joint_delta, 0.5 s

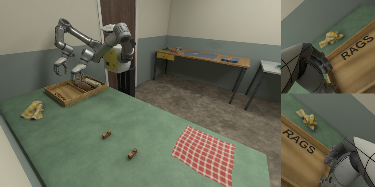R joints 127 61 -121 115 -101 47 -98, 577 -147 967, 0 0 -100, 100 4 0, 32, tips 15 26 134, 24 74 135, 7 75 136, -11 75 132. L joints 123 61 -122 135 58 -55 109, 574 121 968, -1 0 -100, -100 3 1, 32, tips 15 -27 134, 25 -75 135, 7 -75 135, -12 -75 132. Torso joints 604. Base. Camera 1033 1089 1410, -70 -51 -50, -60 80 3

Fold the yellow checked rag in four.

R499500500499500499500499t500500500i500499500m500500500r500499500 L479492502436510531450500t499500500i500501500m500501500r500501500
